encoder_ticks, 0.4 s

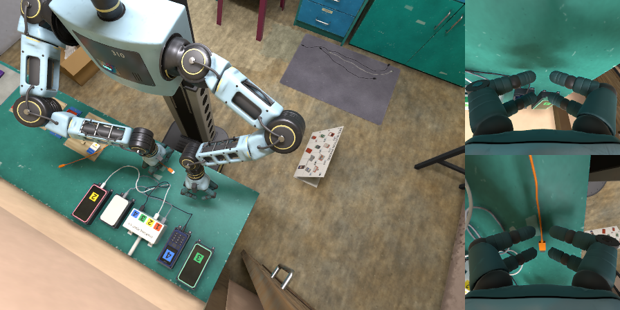R joints 64 -1 -108 97 60 -76 -59, 264 90 832, 1 2 -100, -96 28 -1, 16, tips 19 -16 109, 19 16 109, -19 16 109, -19 -16 109. L joints 63 79 -113 136 20 -67 6, 333 305 859, 38 18 -91, -27 96 8, 16, tips 19 16 109, 19 -16 109, -19 -16 109, -19 16 109. Torso joints 775. Base. Camera 424 477 1774, -30 -13 -95, -38 93 -1
2772,2040,817,3147,2729,1178,1381,16,19,-16,109,19,16,109,-19,16,109,-19,-16,109,2770,2943,762,3593,2281,1284,2111,16,19,16,109,19,-16,109,-19,-16,109,-19,16,109,775,0,0,2048

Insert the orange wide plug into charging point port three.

2757,2353,783,3468,2510,1197,1734,16,19,-16,109,19,17,109,-19,16,109,-19,-16,109,2713,2681,842,3578,2461,1145,2581,16,19,16,109,19,-16,109,-19,-16,109,-19,16,109,774,0,0,2048
